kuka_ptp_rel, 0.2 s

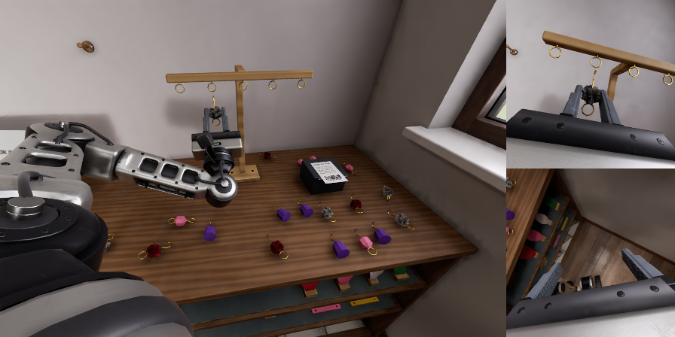R joints 74 69 -69 136 73 -90 -115, 376 -240 931, 34 0 -94, -1 -100 0, 110. L joints 58 80 -88 125 -49 -108 -76, 417 460 1069, 55 67 50, 77 -64 0, 31. Torso joints 357. Base. Head 41 35. Camera 106 58 1247, 61 54 -57, 66 -75 0

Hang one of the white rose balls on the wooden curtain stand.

R: PTP_REL {A1 -0.02, A2 0.06, A3 0.01, A4 0.01, A5 0.00, A6 0.05, A7 -0.03}
L: PTP_REL {A1 0.96, A2 0.50, A3 1.22, A4 -2.21, A5 1.57, A6 3.08, A7 0.87}
L: GRIP(27.6)
